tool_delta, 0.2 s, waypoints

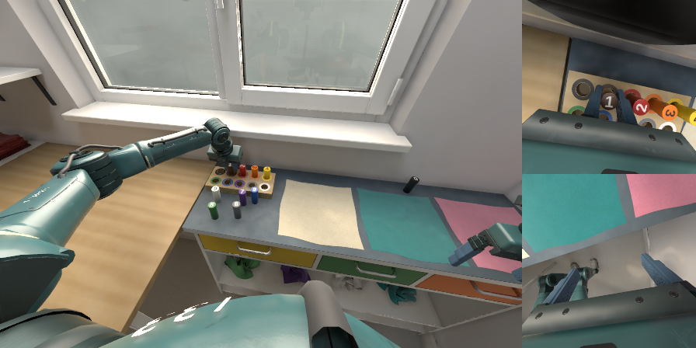R 495 423 167, 0 100 0, 97 0 -26, 110. L -116 467 556, 6 94 33, 98 0 -18, 25. Base. Head 15 42. Camera 1301, 0 67 74, 100 0 0

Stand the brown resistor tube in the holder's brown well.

R500500500 L499500500500500500510
